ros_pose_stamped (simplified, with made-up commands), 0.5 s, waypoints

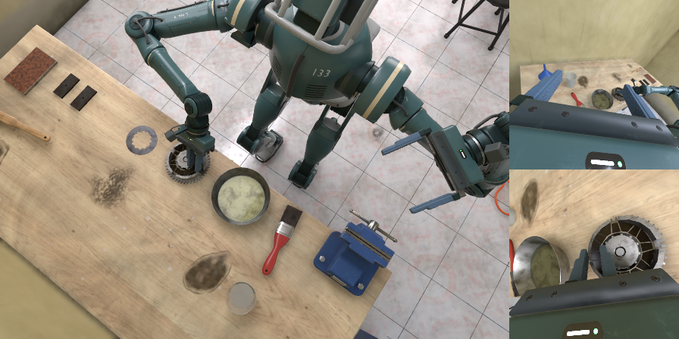R 471 -127 56, 57 22 -79, 0 -96 -27, 22. L 321 338 469, 80 -53 -29, -53 -84 6, 110. Camera 621 208 1130, -22 -16 -96, -58 81 0
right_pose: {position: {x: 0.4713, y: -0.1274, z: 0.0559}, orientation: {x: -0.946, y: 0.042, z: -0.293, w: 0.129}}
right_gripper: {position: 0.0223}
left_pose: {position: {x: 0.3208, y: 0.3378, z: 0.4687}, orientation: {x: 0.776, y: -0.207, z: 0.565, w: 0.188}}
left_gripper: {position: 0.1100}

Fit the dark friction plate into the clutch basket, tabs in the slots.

right_pose: {position: {x: 0.4703, y: -0.1280, z: 0.0548}, orientation: {x: -0.946, y: 0.042, z: -0.294, w: 0.129}}
right_gripper: {position: 0.0373}
left_pose: {position: {x: 0.3207, y: 0.3375, z: 0.4688}, orientation: {x: 0.776, y: -0.207, z: 0.565, w: 0.188}}
